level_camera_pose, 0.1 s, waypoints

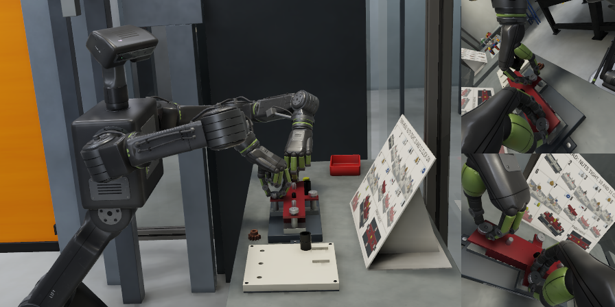R 77 614 1693, 0 100 2, 96 0 -28, 16, tips 14 31 124, 24 62 125, 6 62 124, -9 41 57, -21 40 52. L 143 613 1811, 0 100 1, 33 -1 94, 15, tips 14 -31 124, 24 -63 125, 5 -60 125, -10 -40 58, -21 -40 53. Base. Camera 703, -2 28 96, 100 7 0
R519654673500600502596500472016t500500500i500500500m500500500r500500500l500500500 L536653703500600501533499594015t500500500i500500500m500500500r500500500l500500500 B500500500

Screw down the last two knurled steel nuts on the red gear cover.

R520653673500600500577500437002t504521493i498492497m500493497r499501499l500501499 L536653703500600501567499575000t503482494i498512496m500510495r499499499l500499499
